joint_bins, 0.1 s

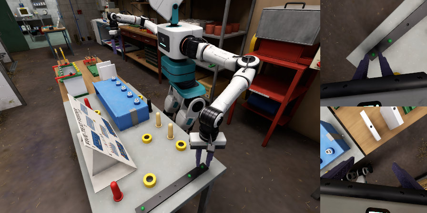R joints 138 75 -122 100 -76 102 53, 400 -440 275, 0 0 -100, -50 -87 0, 128. L joints 98 107 -114 83 -90 74 45, 235 677 40, 0 0 -100, 93 -36 0, 32. Torso joints 362. Base. Camera 529 1015 643, -26 -78 -57, -94 34 -4

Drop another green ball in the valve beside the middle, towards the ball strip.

128 128 128 128 128 128 128 255 127 126 124 126 130 123 128 63 128 128 128 128
